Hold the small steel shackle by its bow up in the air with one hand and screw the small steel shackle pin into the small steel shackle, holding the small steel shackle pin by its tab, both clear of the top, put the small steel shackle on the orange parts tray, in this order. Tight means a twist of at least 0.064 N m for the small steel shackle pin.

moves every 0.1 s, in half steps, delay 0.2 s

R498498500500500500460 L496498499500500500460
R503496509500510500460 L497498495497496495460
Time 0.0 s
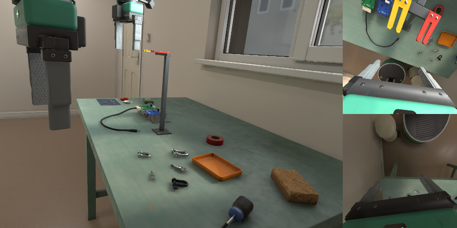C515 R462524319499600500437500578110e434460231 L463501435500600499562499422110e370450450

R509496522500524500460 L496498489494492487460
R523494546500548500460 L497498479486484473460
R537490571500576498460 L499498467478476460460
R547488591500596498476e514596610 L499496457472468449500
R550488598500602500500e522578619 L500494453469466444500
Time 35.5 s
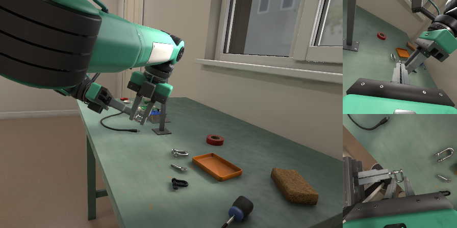C515 R478550402468595504594532490023e466498311 L475545408593535489498477403002e347511465

L499496504611540488500
L499496504614540487500e549396498
L499496504614542487500
L499494504614542487500
L501494504612540486500e555400463
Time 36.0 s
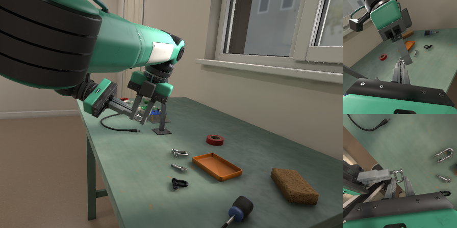C515 R478550402468595504594532489023e466498311 L475546408593535489466571438002e359485467

L501494504614540487500e545420463
L501492504614540487500e524456478
L499494504614540487500e510486489
L499496504612540484500e503500496
L501492504606536485514e498508502
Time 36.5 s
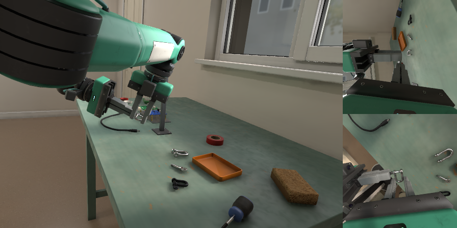C515 R478550402468595505594532490023e466498311 L475546408593536488472586542002e367468461

L500496502566522491500e498514502
L498496498525508496500
hold
L497500495492496501500
L497498495453482504500
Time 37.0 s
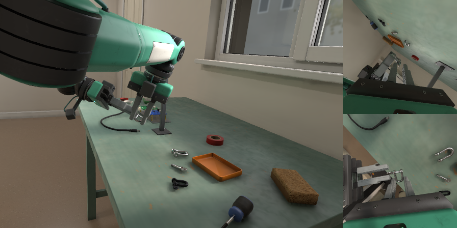C515 R478550401468595503594532490023e465497311 L475545409593535490492546588016e367469462

L496498497411468509500
L495500503390460512500
L496498501387458511500
L496498499387456511500e454602510
L496498499389456512500
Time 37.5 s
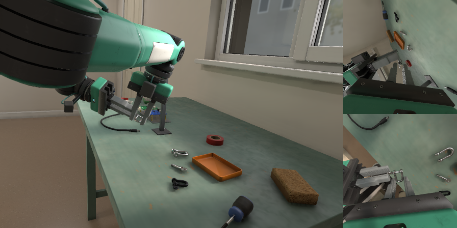C515 R478550402468595503594532490023e465497311 L475546408593536489471587539016e357489468

L498498498389458512500
L498498500389458510500
L496500499387456509500
L496500499389456512500e466594462
L498498498389458512500
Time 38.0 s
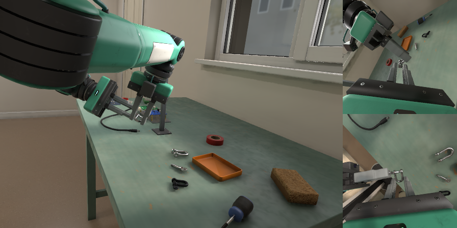C515 R478550402468595503594532490023e466498311 L475545408593535490467569435016e346515464

L498496498387458511500
L496500497387456511500
L496498499389456512500e476580425
L498498498389458512500
L498498498389456512500
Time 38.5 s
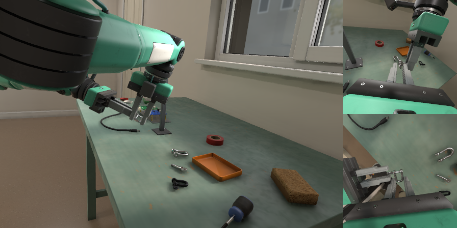C515 R478550402468595503594532490023e466498311 L475546408593536489499473404016e338538449

L498500498389456512500
L496496497387456511500e493554387
L498496498389456512500
L498496498389456512500
L498500498389456512500e509520398
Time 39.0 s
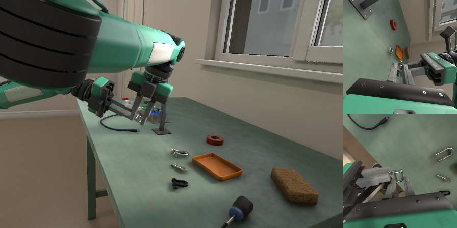C515 R478550401468595503594532490023e466498311 L475545408593535489533408480016e335554421

L496498499389456512500e507508444
L498496502389456512500e505500485
L498496502386456513500e504498503
L498498500388456514500e504498501
L498496500397458511484e504498501
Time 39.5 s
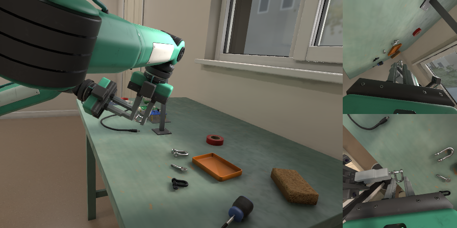C515 R478550401468595503594532490023e466498311 L475546408593535489530445578016e336556407

L498496500432474507500e503498505
hold
L496498499496498501500
hold
hold
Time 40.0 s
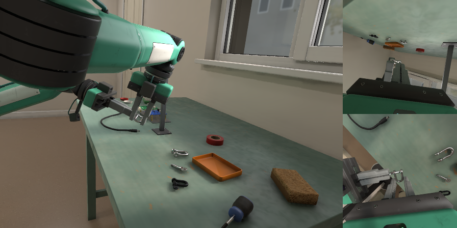C515 R478550401468595503594532490023e466498311 L475546409593535489510503599002e336557406

L498498498543518495500e501496518
L498498500587534490500e499492542
L498498500606540487500
L498498500604540487500
L496498499605542489500
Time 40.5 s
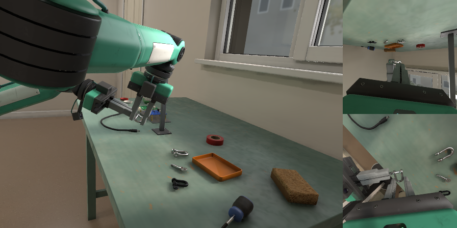C515 R478550401468595503594532490023e466498311 L475545408593535490523464590002e335555414

L496498501605542489500e509450617
L498498500605542489500
L498500502605540489500e517434602
L496500501605540489500
L496498501605540489500
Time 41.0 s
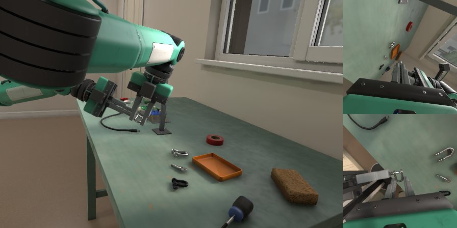C515 R478550401468595503594532490023e466498311 L475545408593535490536407510002e336543442

L498498502605540489500e528420574
L498498500605540489500
L498498502605540489500
L498498502603538489500e537410547
L498498502605538489500
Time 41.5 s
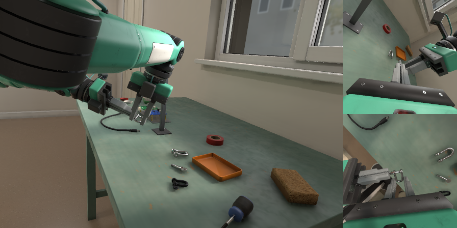C515 R478550402468595503594532490023e466498311 L475545408593535489512442419002e342523460

L500496502605538489500
L500496502605540489500
L500496502605538489500e542404513
L499496504606538487500
L500496502606538487500e548402494
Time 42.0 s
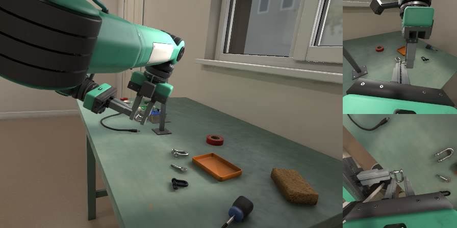C515 R478550402468595504594532490023e466498311 L475546408593535489476534409002e352499468

L499496504605538489500
L500494502605538489500
L500494502606538487500e550406466
L501494504606536487500e542422465
L501494504606536487500e527456474
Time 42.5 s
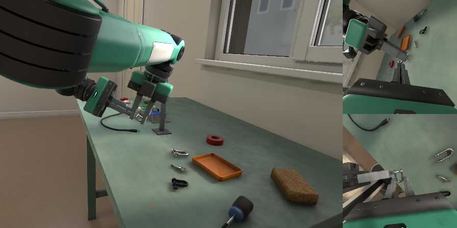C515 R478550402468595504594532490023e466498311 L475546408593536488463592488002e364474464

L499494504606538487500e510486489
L499494504606538487500e505502495
L500496502598534486514e503508496
L502494502562522490500e500510500
hold
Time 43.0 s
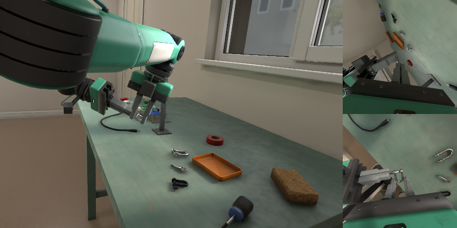C515 R478549402468595505594532489023e466497311 L475546408593536489486560579002e367467461

hold
L497494495492496501500
L497498495455482505500
L496500497411466509500
L495502503389458512500e452602532
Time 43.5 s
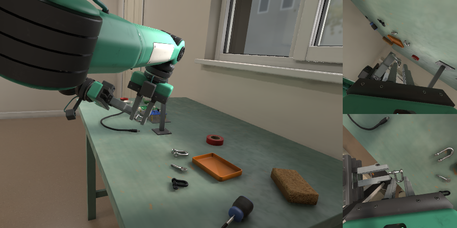C515 R478550401468595503594532490023e466498311 L475545408593535490491550586016e366471463

L496498501387458511500
L496498499387458511500
L496498497387458511500
L498498500389456512500
L498498500389456512500e461598481
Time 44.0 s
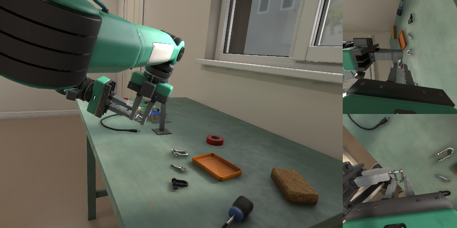C515 R478550401468595503594532490023e466498311 L475546408593536489464593497016e353498468

L498498498387458509500
L496498497387458509500
L496498499389458512500
L496498499389456512500e472586447
L498498498389456512500
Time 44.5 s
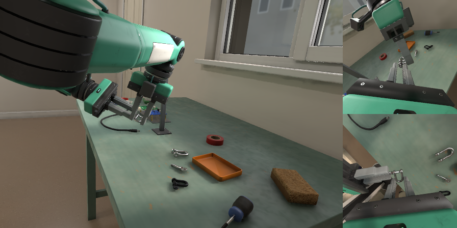C515 R478550402468595503594532490023e466498311 L475545408593535489476536410016e342524460

L498500498389456512500
L498498498389458512500
L496498497387456511500
L496498497387456511500e487564398
L496498497389456512500
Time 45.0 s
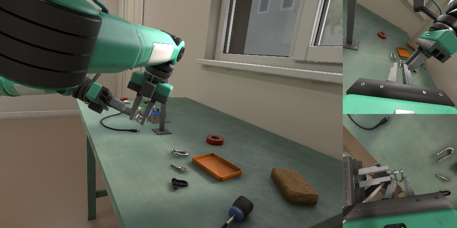C515 R478550401468595503594532490023e466498311 L475545408593536489515438423016e336545440

L498496500389456512500
L498498498389456512500
L498498498389456512500e509522388
L498498498389456512500e508508442
L498498502389456512500e506500477
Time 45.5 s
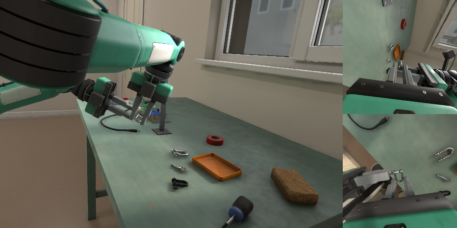C515 R478550401468595503594532490023e466498311 L475546408593535489537410522016e336556409

L497498504389456512500e505498497
L496496499386456513500e504498503
L496494497395460511484e504498499
L498494498432474507500e505498497
hold
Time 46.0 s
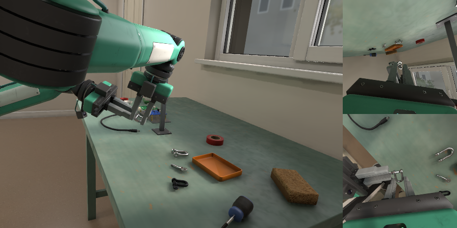C515 R478550401468595503594532490023e466498311 L475546409593535490518481597016e336556406

hold
L498498500500500500500
hold
hold
L498498500546518494500e502496527
L498496500593536489500
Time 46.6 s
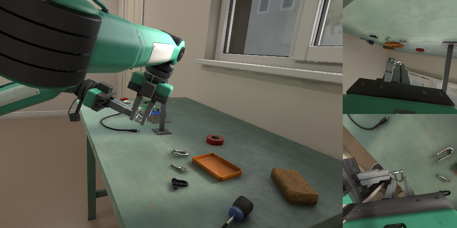C515 R478550401468595503594532490023e466498311 L475546408593535490510502599002e336556406

L498498502611542488500
L498498502612544486500e501460628
L498500500611544488500
L498498500611544488500e513438618
L496498499611544488500
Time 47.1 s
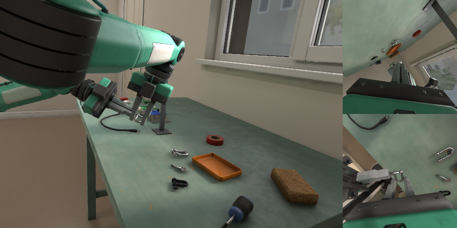C515 R478550401468595503594532490023e466498311 L475545409593535490535421550002e335550431

L498500502611542488500e522424597
L498500502611542488500
L498500502611542488500
L498498500611542488500e533410566
L498498500613542489500
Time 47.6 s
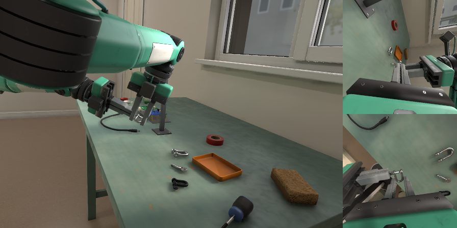C515 R478550402468595503594532490023e466498311 L475545408593534490524420445002e340531455

L498496502613542489500
L498498502611542488500e541402535
L500496502611542488500
L500496502613542489500
L500496502613540489500e548400506
